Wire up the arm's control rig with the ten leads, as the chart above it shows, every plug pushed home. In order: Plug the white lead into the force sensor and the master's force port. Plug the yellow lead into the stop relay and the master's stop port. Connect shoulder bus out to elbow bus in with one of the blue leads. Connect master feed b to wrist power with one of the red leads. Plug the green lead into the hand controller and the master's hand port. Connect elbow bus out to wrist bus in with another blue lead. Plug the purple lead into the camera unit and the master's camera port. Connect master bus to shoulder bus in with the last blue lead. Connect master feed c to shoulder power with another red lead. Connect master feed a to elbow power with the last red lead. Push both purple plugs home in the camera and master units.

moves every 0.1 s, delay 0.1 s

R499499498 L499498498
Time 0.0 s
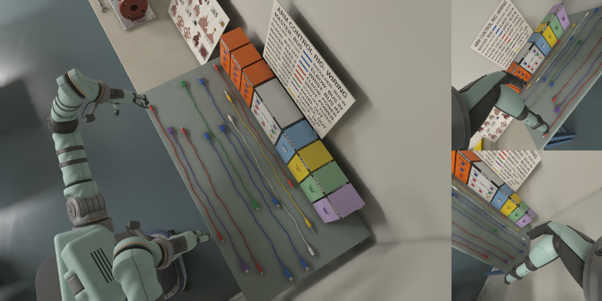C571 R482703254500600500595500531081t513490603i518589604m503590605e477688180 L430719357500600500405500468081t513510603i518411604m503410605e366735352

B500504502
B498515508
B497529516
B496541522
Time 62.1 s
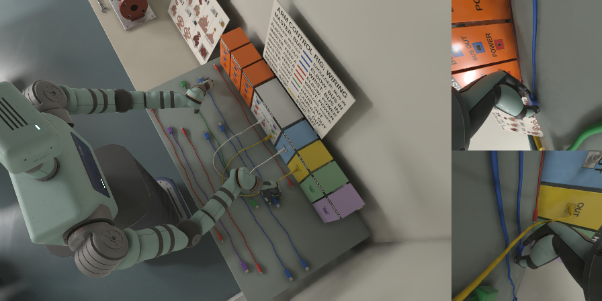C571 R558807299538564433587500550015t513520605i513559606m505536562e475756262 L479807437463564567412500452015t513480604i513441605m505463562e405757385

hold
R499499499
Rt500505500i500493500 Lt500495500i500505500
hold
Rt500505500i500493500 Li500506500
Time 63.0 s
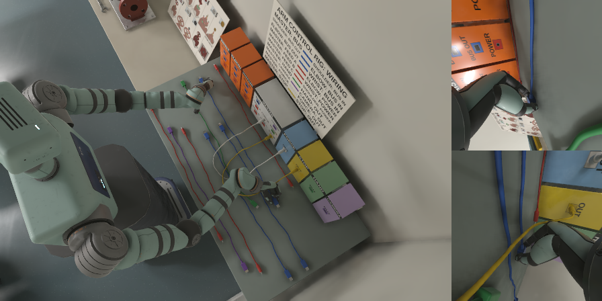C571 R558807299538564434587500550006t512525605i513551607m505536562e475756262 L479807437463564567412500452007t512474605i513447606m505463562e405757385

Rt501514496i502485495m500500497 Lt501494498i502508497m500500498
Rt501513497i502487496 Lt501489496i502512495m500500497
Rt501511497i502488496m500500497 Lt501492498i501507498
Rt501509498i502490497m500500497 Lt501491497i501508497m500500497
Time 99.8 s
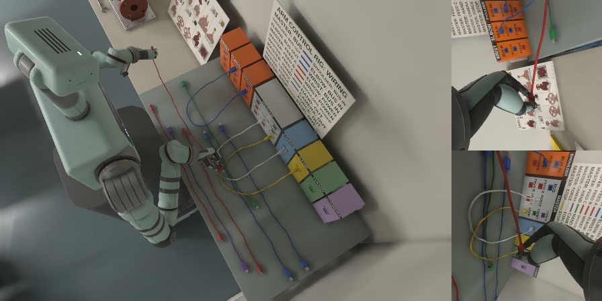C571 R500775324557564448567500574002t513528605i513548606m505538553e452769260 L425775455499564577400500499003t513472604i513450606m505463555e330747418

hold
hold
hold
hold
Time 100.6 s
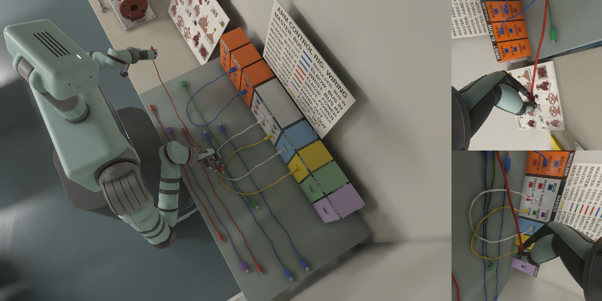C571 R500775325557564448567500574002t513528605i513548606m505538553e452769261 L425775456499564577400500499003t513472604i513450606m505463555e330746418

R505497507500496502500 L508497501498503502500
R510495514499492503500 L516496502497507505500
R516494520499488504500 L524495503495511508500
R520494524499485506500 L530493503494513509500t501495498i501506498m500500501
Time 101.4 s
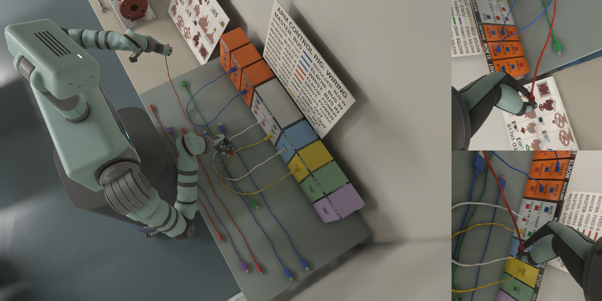C571 R512772341563570466539510592002t513528605i513548606m505538553e468766267 L444772458505574567406482528002t513472604i513451605m505463555e346740442

R515498524500483504500 L530496499494515507500m500499498
R511503524501483503500 L530500496495516504500
R507508524502482501500 L528505493497517500500
R505510524502482499500 L527509491499518497500
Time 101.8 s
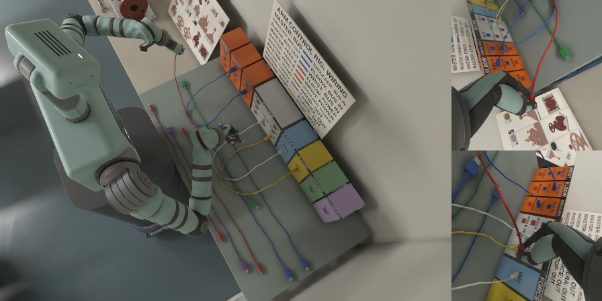C571 R519774355566573484511512599002t513528605i513548606m505538553e483759270 L459773457515580558418477553002t513471604i514450606m505462553e363735454

R505511524502482499500 L527512490499518496500
R505512524503482499500 L527514489499518495500
R505513525503482500500 L528514489499518494500e518512496
R505514525503482500500 L527515490499518494500e519512495
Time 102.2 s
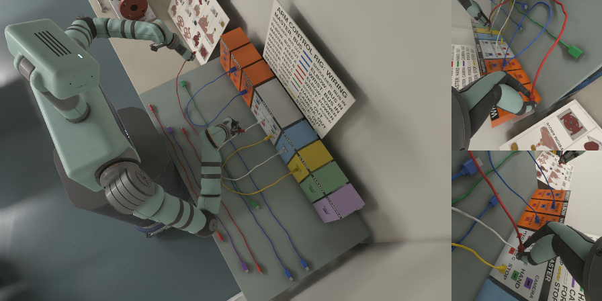C571 R521779367569572504485509598002t512528605i513548606m505538553e491754271 L472779453535579550434483573002t513471604i514450606m505462553e371739453

R505517525503482499500 L526518490498517493500
R506522526504482498500 L526522490497515491500
R507526526506483498500 L526525491497514489500
R507527525507485499500 L525526492497513489500
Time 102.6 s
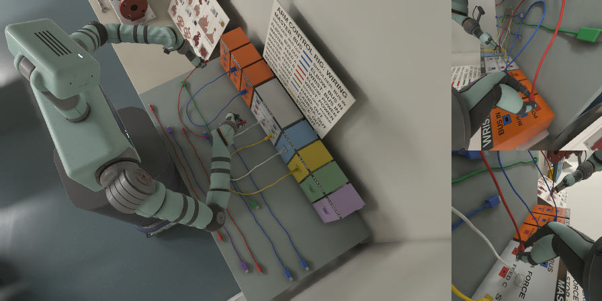C571 R524787378567570523463506593002t512528605i513548606m505538553e495750274 L483787449553576538450491586002t513471604i514450606m505462553e377743451

R508523521506488499500 L522523495497509491500
R510518516504492499500 L518519499498506493500
R509511510 L513512501
R507505504 L508506502500501499500
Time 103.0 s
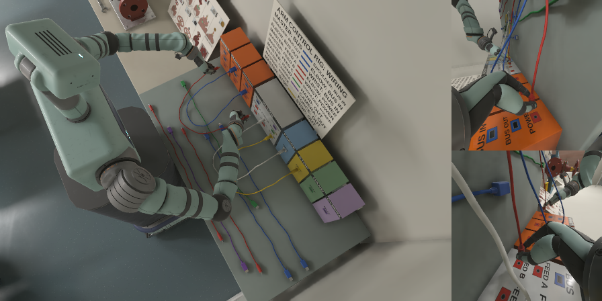C571 R528797388564567538449500586002t512528605i513548606m505538553e501746283 L494797448566570528461500592002t513471604i514450606m505462553e388750445

R503501501 L504501501t502492498i500509497
Lt502495499i500505498
R499499499 L499499499t502496499i500504499m500501501
Lm500501502
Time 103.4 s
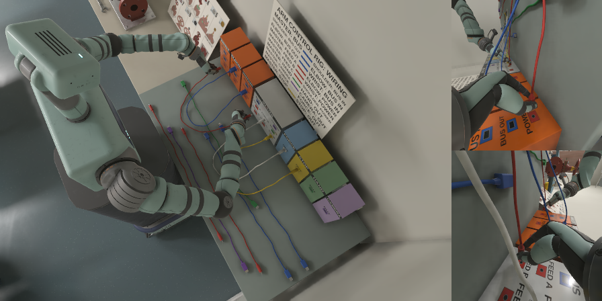C571 R529798388564567538449500586002t512528605i513548606m505538553e501746284 L495798449566570528462500592003t514472604i513450605m505462553e389751444

hold
Lt500496499m500500502
hold
R502499501 L501498501500501500500
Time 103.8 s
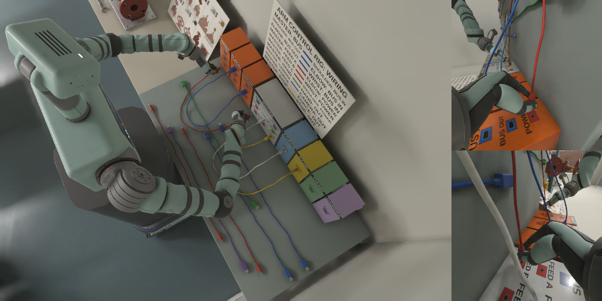C571 R530798388564567538449500586002t512528605i513548606m505538553e501746284 L495798449566570528462500592003t514472604i513450606m505463555e389751444

R504499504 L504498504500502500500
R506499505 L505499505500502500500
R506499505 L506499505
R505498503 L505498504500501500500
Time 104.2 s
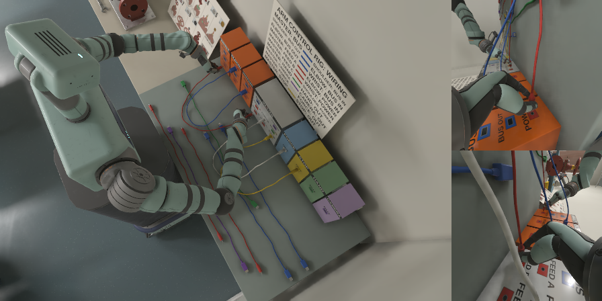C571 R532799390564567538449500586002t512528605i513548606m505538553e502744286 L497798451567570526464500593003t514472604i513450606m505463555e392750444

R504498501 L503498502
R503498501 L502498501
R502498501 L502498501
hold
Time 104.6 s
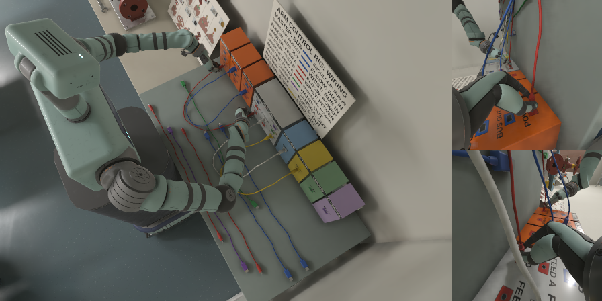C571 R533798391564567538449500586002t513528605i513548606m505538553e504743288 L498798452567570525465500594003t514472604i513450606m505463555e395750444

R501499500 Li501505498
Lt499494498i501506498
Lt499493498i501507498m500500499
Rt501516494i503485494 L501499500t499490497i501510497
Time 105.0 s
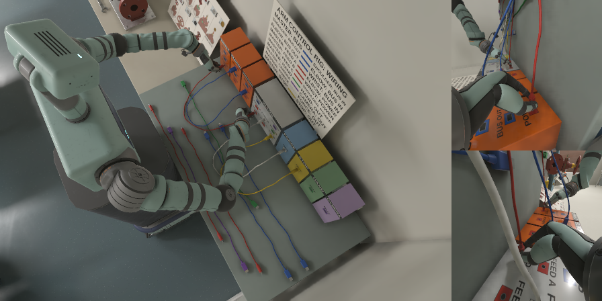C571 R534798392564567538449500586002t513528605i513548606m505538553e504742289 L499798452567570525465500594002t514471604i513450605m505463555e395750444

R502499500499500499500t501523491i504478490 L502499500501500501500t500484494i503517493
R504499501t502525489i505476488 L504499501502501501500t501479491i504521490m500500499
R505500502499499499500 L505499502i504521490m500500499
R507500502498498499500 L506499503501502500500t501479491i504522490
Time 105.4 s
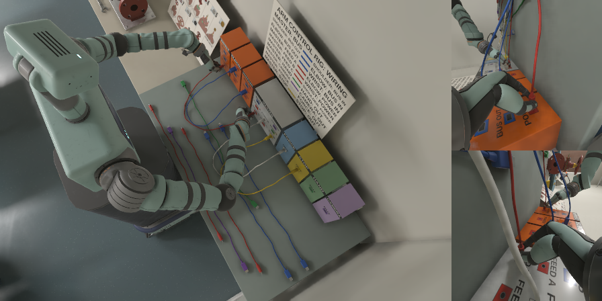C571 R534798392564567537449501586001t513529605i513548606m505538553e505741290 L499798453566570526465498594001t515470604i514451605m505463554e397749444

R508499503498498499500 L507499503502502500500t500479491m500500499
R509500503498498499500 L508500504502502501500
R510500503t499523490 L509500504502502501500
R511500503499499499500 L509500505
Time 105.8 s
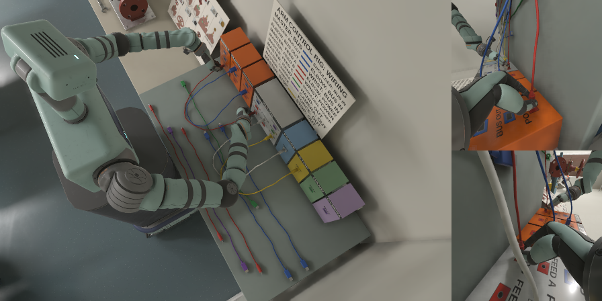C571 R535798392564567538446504584000t516530604i513549606m505538553e507737293 L500798453567570525469496595000t516469603i513450605m505463553e400748444

Rt499523490i505475488m500500499 Lt497481492
R510501502
hold
R508501502 L505501502
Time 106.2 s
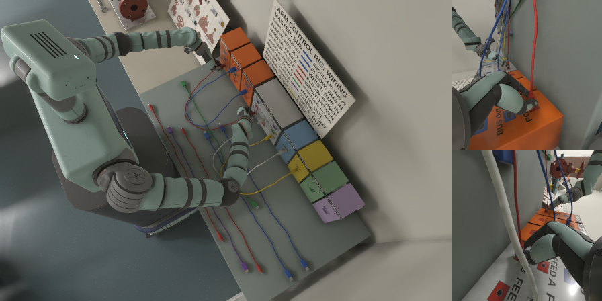C571 R536798392564567538446505584000t518531604i513549606m505538552e508736293 L501798454567570525469495595000t516469604i513450605m505463553e401748444

R503501501502503501500 L502500500498497499500
R500501500504505502500 L498500498496495499500
R499500499503504502500 L498500498497496499500
R499500498 L498499498
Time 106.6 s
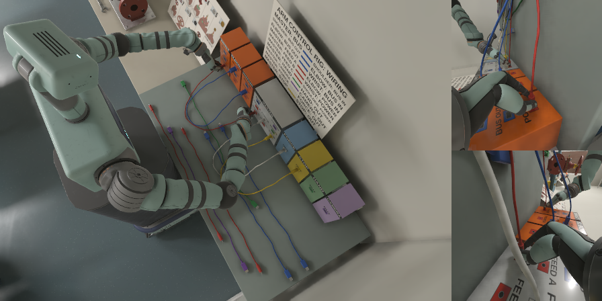C571 R535798392564567537449500586000t517530604i513549606m505538552e505741291 L501798453566570526464500593001t514470604i513451605m505463553e398749444

hold
Lt499483493i504520491m500499499
Lt498489496i503514495
Rt500523490 Lt497490497i502512496
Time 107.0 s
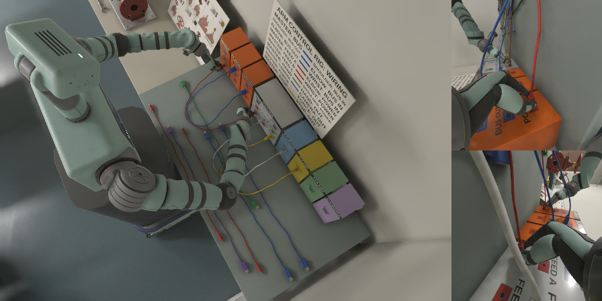C571 R535798392564567537450500586000t516530604i513549606m505538552e505742290 L500798453567570526464500593001t513470604i513451605m505462553e397750444

Rt500518493i503481492 Lt499492497i502510496
Rt500506498i501493498 Lt500497499i500504499
Rt500499500i499500500 Lt501500500i500499500
Rt499499500i496501500 Lt501500500i500498500
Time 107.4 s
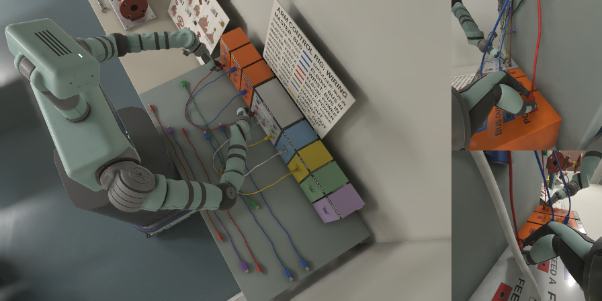C571 R535798392564567537450500586002t517529604i516550607m505538552e504742290 L500798453566570526464500593003t512472604i513450606m505462552e397750444

Rt500498500i499501500 Lt501501500
Ri499502499 L499498499t500502500i499498500
Rt499495500i499506499m500500502 Lt500505500i499494500m500500501
Rt498490499i499511498m500498503 Lt500507500i499492500m500503504
Rt497491500i500508499m500500504 Li500494500m500501504
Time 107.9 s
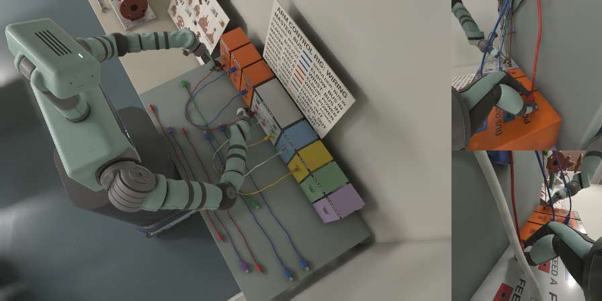C571 R535799392564567537450500586006t516526605i513552606m505538553e504742290 L500798453566570526464500593008t513475604i513447606m505462552e397750444

Rt497496500i500504500m500498504 Lm500500505
R499498499m500499506 Lm500500503
Rm500500505 Lm500500502
Ri500499500m500501504 Lm500500502
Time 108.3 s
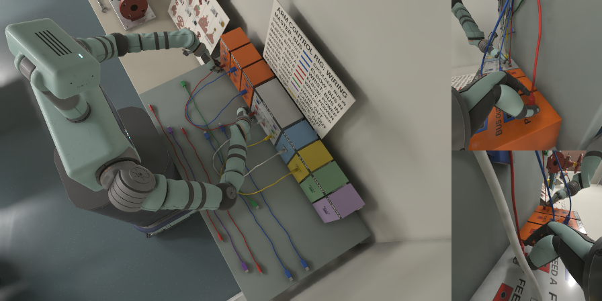C571 R535798392564567537450500586016t513519604i513560605m505536558e504742290 L500798453567570526464500593015t513480604i513441606m505463558e397750444

Rm500500502 Lm500500502
Rm500500502
Lm500500502
Lm500500502
hold
Lm500500502
Lm500500501
R498498500
hold
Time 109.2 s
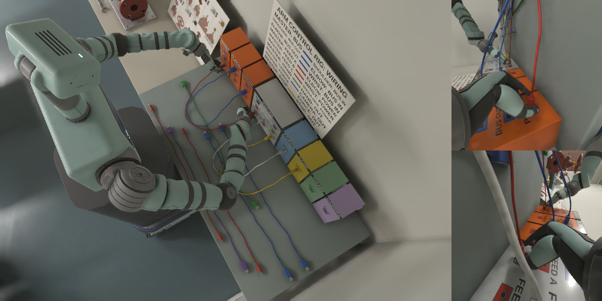C571 R535798392564567537450500586016t513519604i513560605m505536563e504742290 L500798453567570526464500593015t513480604i513441606m505464562e397750444

hold
R499498499
hold
R498499498501500499500
R496501497502500498500
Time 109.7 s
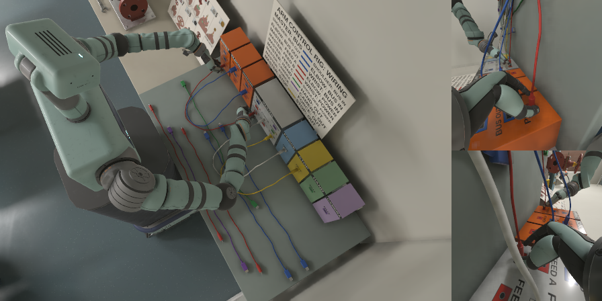C571 R535798392565567537450500586016t513519604i513560605m505536563e504742290 L500798453567570526464500593015t513480604i513441606m505464562e397750444

R495501496502501497500
hold
hold
hold
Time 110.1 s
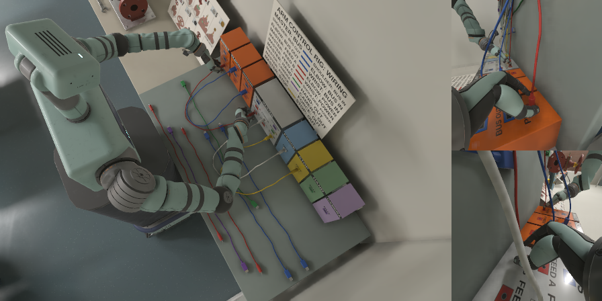C571 R534799391567564538450500587016t513519604i513560605m505536563e501746288 L500798453567570526464500593015t513480604i513441606m505464562e397750444

Rt500505500i500495500
hold
Ri500495500
Rt500504500i501494500
Rt500504500
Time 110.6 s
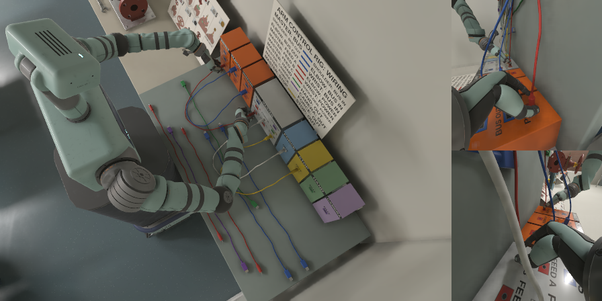C571 R534799391567564538450500587009t513524604i513555605m505536563e501746288 L500798453567570526464500593015t513480604i513441606m505464562e397750444

Rt500504500i501494500
Rt499504500i500494500
Ri500497500
Rt500504499i500496498m500500499
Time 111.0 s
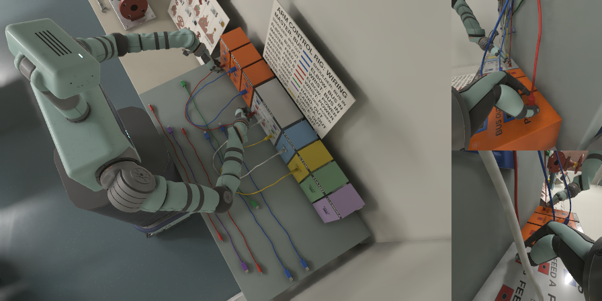C571 R534799391567564538450500587003t513527605i513550606m505536563e501746288 L500798453567570526464500593015t513480604i513441606m505464562e397750444

Rt501508497i501492496m500500498
Rt501511496i502489495m500500497
Ri502490496
R499498499i502490497m500500497
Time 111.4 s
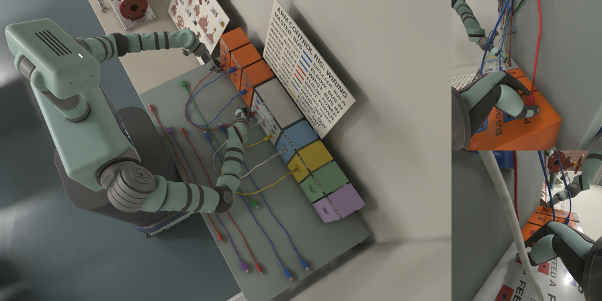C571 R534799391567564538451500587002t513528604i513549605m506536561e501746288 L500798453566570526464500593015t513480604i513441606m505464562e397750444

R500496498m500500497
hold
Rm500500497
hold
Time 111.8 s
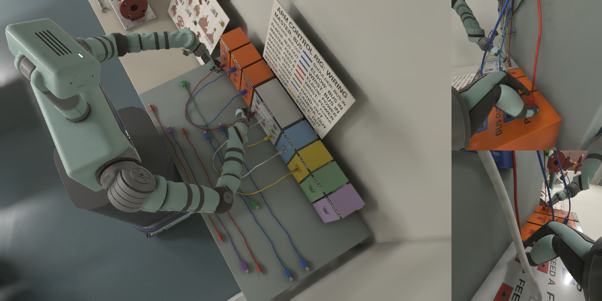C571 R534798391566564538451500587002t513528604i514549605m506536558e501745288 L500798453567570526464500593015t513480604i513441606m505464562e397750444

hold
R501498500500499500500t502516494i502484493m500500498
R502498500499499500500t502521491i503479490
R504498501499499499500t503522491m500501498
R505499501499499499500i504479490
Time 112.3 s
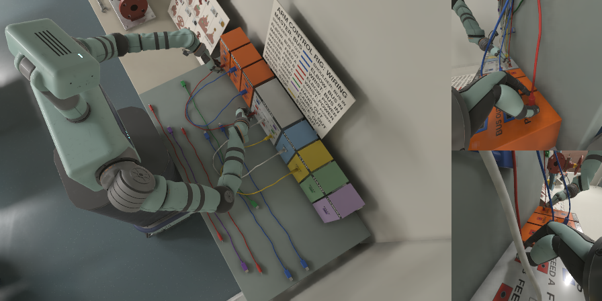C571 R534798391566565538450501586001t513529604i513548605m506537555e502744288 L500798453567570526464500593015t513480604i513441606m505464562e397750444

R506499501499499499500 L500499499
R507499502499499499500t501521491m500501499
R508499502498499499500
R509499502498499499500
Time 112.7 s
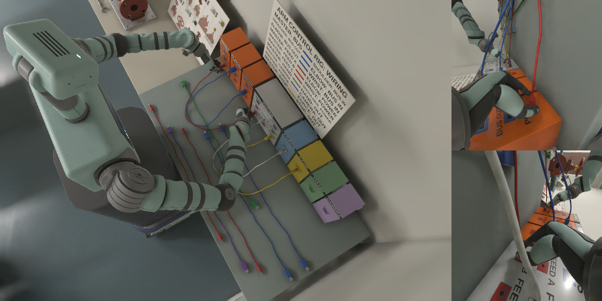C571 R535798392566565538448503585001t515529604i514548605m506538553e504742290 L500798453567570526464500593015t513480604i513441606m505464562e397750444

R510499502499499499500
R508499502499499499500
R508500501
hold
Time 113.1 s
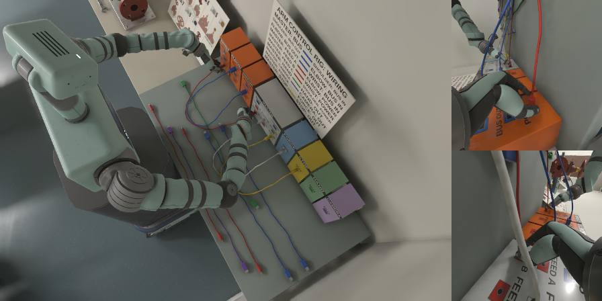C571 R536798392566565538446505584001t516530604i514548605m506538553e506739292 L500798453567570526464500593015t513480604i513441606m505464562e397750444

hold
R506500501
R501500500503503501500
R498499499505505502500
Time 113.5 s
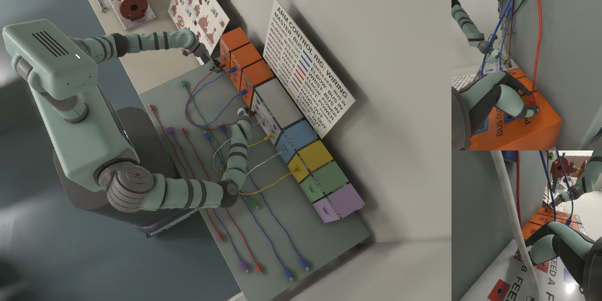C571 R536798392566565538447505584001t516530604i514548605m506538553e506739292 L500798453567570526464500593015t513480604i513441606m505464562e397750444

R498499498
R498499498
R498498498501501500500
hold
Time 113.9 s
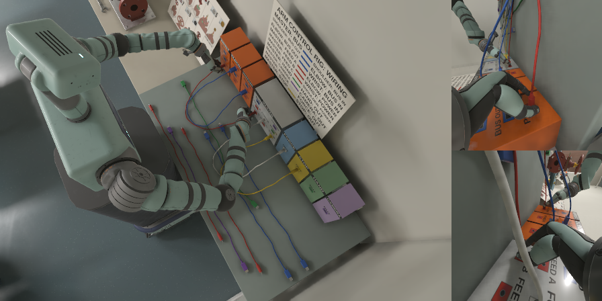C571 R535798392566565538450500587001t514530604i514549605m506538553e503744289 L500798453566570526464500593015t513480604i513441606m505464562e397750444

hold
Rt502516494i503483493
Rt501505498i501494498
Rt500499500i499500500
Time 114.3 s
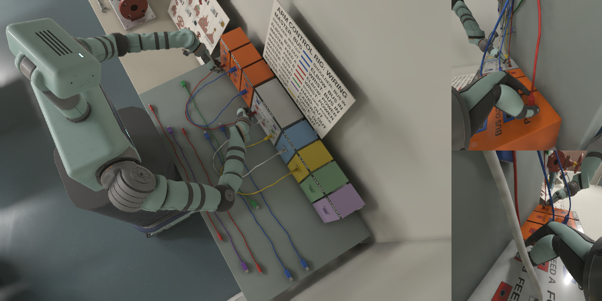C571 R535798392566564538450500587001t514529604i516549605m506538553e503744289 L500798453566570526464500593015t513480604i513441606m505464562e397750444

Rt500499500i498501500
Rt500498500i499502500
Rt500498500
R499499499t500495500i499506499m500500501
Rt500493500i499507499m500499504
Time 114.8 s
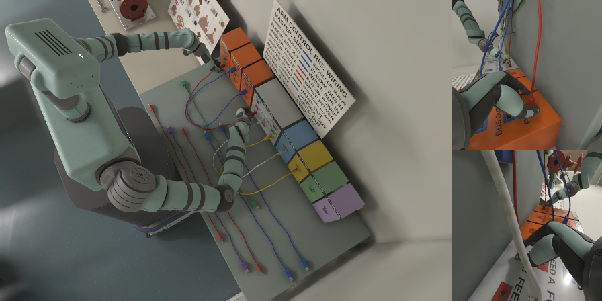C571 R535798392566564538450500587006t513526604i514552606m506538553e502744289 L500798453567570526464500593015t513480604i513441606m505464562e397750444

Ri499507500m500500505
Rm500500505
R498497498m500500505 L498497498
R490492494 L490492494
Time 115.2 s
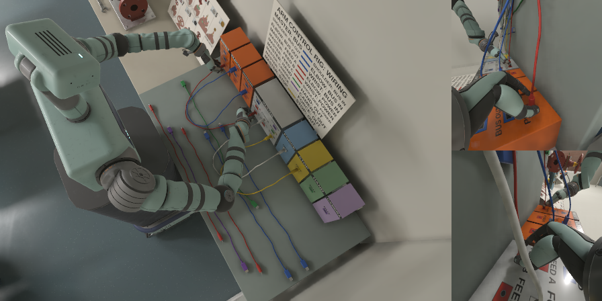C571 R535798392566564538450500587015t513520604i513559605m506538557e502744289 L500798453567570526464500593015t513480604i513441606m505464562e397750444

R482486490m500499503 L482486490
R475477485 L474477486
R471469482 L470469483
R471465482m500500501 L470465483499501500500
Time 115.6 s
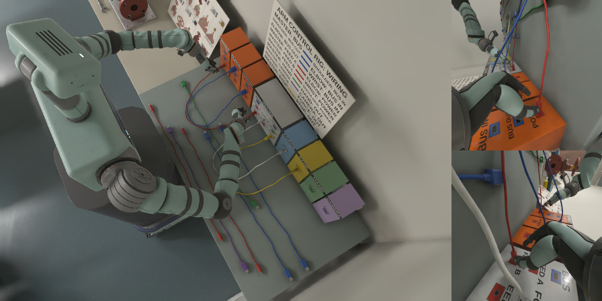C571 R528793388566565538450500587016t513520604i513559605m506537561e500747281 L493793449566570526464499593015t513480604i513441606m505464562e387748447

R472463483t500500501 L471463485
R475462482 L472462487
R478462481 L473462489
R482468483 L477468492
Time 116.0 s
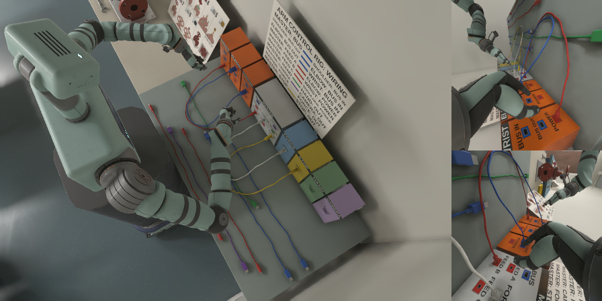C571 R516777380566564538450500587016t513519605i513559605m506537562e498747271 L480777443567570526464500593015t513480604i513441606m505464562e372740453

R486475487 L482475494
R493486493 L491485497
R498495498 L497494499
hold
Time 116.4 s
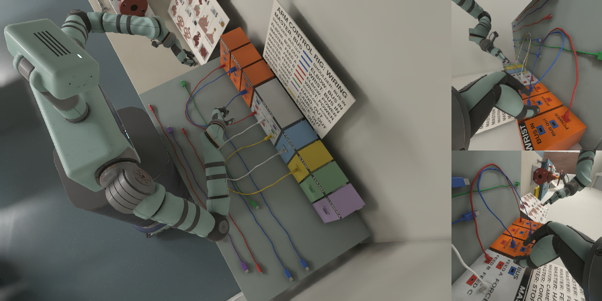C571 R510766374566564538450500587016t513520605i513559605m506537562e499744266 L473766440567570526464500593015t513480604i513441606m505464562e365732456

hold
hold
B495496500
B486488500
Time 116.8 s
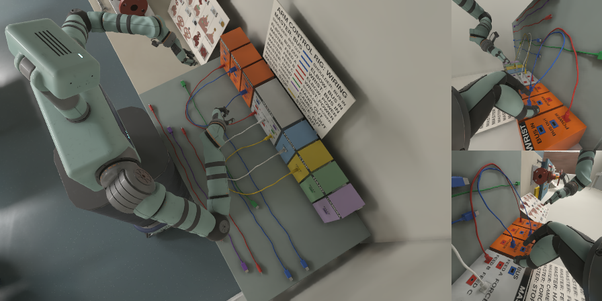C571 R510766375566565538450500587016t513520605i513559605m506537562e498744265 L473766440567570525465500593015t513480604i513441606m505464562e364732455

B476479500
B468471500
L498495492 B461466500
B456462501
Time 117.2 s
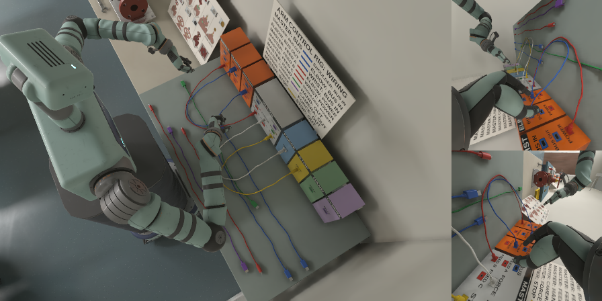C571 R505766360566565538450500587016t513520605i513559605m506537562e492744248 L468766426567570525465500593015t513480604i513441606m505464562e358732438

B454459501
B455460500
B457462500
B461466500
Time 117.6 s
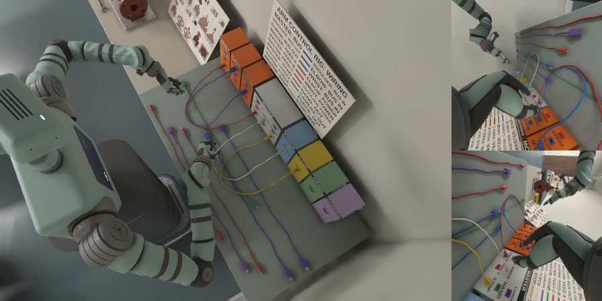C571 R496766335566564538450500587016t513520605i513559605m506537562e484744224 L459766400567570525464500593015t513480604i513441606m505464562e350732413

B469472500
B477480500
B486488500
hold
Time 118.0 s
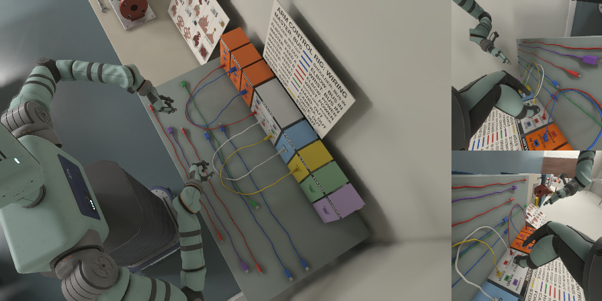C571 R491766319566564539450499587016t513520605i513559605m506537562e480744212 L454766384567570526464500593015t513480604i513441606m505464562e346732401

hold
hold
hold
hold
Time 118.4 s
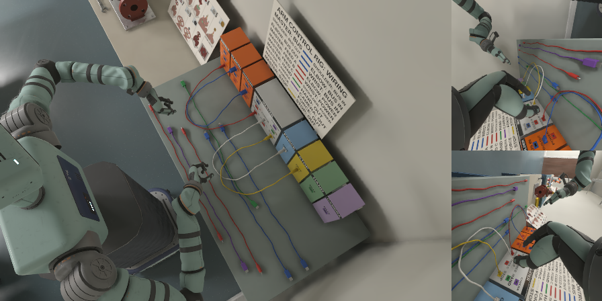C571 R491767319566565538450500587016t513520605i513559605m506537562e480744210 L454767385566570525464500593015t513480604i513441606m505464562e346732399

hold
hold
hold
hold
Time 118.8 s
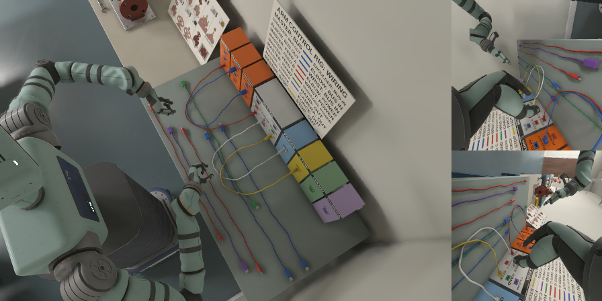C571 R491766318566564538450500587016t513520605i513559605m506537562e480744210 L453766384567570525464500593015t513480604i513441606m505464562e346732399

R505501498500503500500 L500501505500496501500
R509502494500507500500 L500502510501491502500
R514504490500510500500 L501503514501487502500
R518505489500513500500 L502504517501484502500
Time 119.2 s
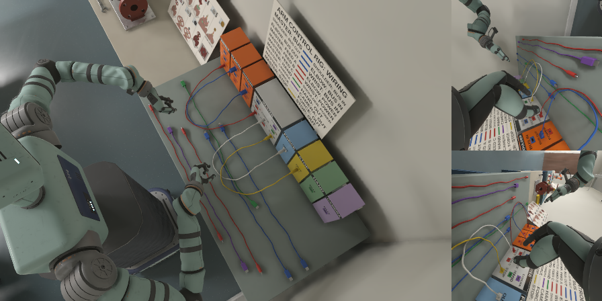C571 R494768317568565533456500590016t513520605i513559605m506537562e478746210 L454768388563571531456499590015t513480604i513441606m505464562e345732399

R519506489500514500500 L502505519501483503500
R519506490500514499500 L503506521501482503500
R520507490500514499500 L503506521501482503500
R520506490500514500500t500499500 L502506521501482504500t500501500i500499500
